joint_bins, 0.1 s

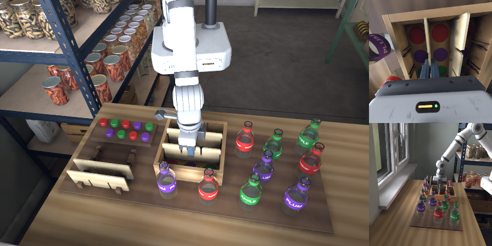R joints -2 43 103 0 34 -76, 598 16 75, 0 0 -100, -98 22 0, 3. Torso joints 536. Camera 1067 11 702, -69 -1 -73, 4 100 -5

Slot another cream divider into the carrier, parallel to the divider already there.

128 128 128 128 128 128 65 128
